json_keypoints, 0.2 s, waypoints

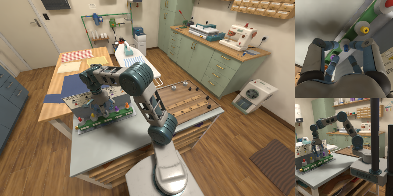R 538 216 133, 0 0 -100, 100 -6 0, 49, tips 0 -34 157, 34 0 157, 0 34 157, -34 0 158. Base. Head -23 46. Camera 15 132 703, 64 -27 -72, -39 -92 0
{"arm": {"points": [538.2, 216.4, 253.3, 503.7, 218.5, 133.3, 572.9, 214.1, 133.4], "thumb": [0.0, -34.0, 157.0], "index": [34.3, 0.0, 157.5], "middle": [0.0, 34.3, 157.2], "ring": [-34.2, 0.0, 157.9]}, "base": [0.0, 0.0, 0.000], "head": [-0.400, 0.799]}

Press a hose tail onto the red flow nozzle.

{"arm": {"points": [528.7, 176.6, 269.6, 494.5, 178.5, 149.6, 562.4, 174.2, 149.5], "thumb": [0.0, -31.7, 157.0], "index": [31.6, 0.0, 157.5], "middle": [0.0, 31.9, 157.2], "ring": [-30.7, 0.0, 157.3]}, "base": [0.1, 0.0, 0.000]}
